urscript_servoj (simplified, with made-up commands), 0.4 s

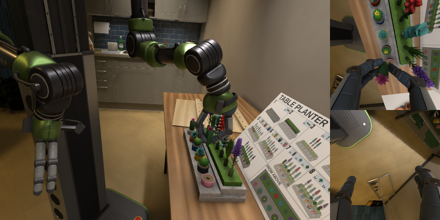R joints -2 -41 117 1 -107 34, 137 -267 119, 7 -35 -93, 89 -40 22, 126, tips 0 -75 146, 12 74 147, -12 74 147. L joints -30 1 95 -23 -69 -138, 472 34 169, -7 -1 -100, 99 15 -7, 9, tips 0 13 144, 12 -12 147, -12 -14 146. Torso joints 828. Base. Camera 542 -451 453, -38 83 -40, 89 44 6
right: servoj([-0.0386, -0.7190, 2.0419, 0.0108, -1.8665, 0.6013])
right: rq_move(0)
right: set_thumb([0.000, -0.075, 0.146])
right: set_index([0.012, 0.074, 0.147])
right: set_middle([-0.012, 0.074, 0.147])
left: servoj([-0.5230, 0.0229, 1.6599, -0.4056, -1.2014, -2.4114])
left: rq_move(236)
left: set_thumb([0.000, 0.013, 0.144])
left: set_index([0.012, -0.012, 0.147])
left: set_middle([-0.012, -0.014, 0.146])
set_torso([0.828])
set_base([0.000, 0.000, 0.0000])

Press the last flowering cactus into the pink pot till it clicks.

right: servoj([-0.0397, -0.7194, 2.0420, 0.0116, -1.8662, 0.6025])
left: servoj([-0.5618, 0.1481, 1.3173, -0.4420, -0.9912, -2.3219])
left: rq_move(255)
left: set_thumb([0.000, -0.008, 0.134])
left: set_index([0.012, 0.006, 0.138])
left: set_middle([-0.012, 0.003, 0.138])
set_base([0.000, 0.000, -0.0001])
